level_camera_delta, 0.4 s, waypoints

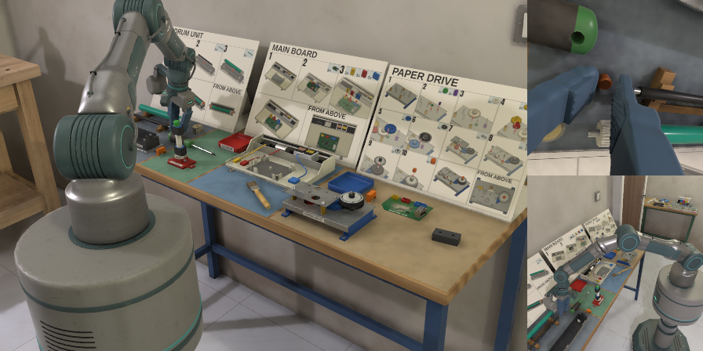R -325 716 1769, -20 96 19, -72 -28 64, 18. Base. Camera 741, -3 46 89, 100 6 0

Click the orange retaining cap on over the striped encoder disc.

R501512499500500501500 B500500500
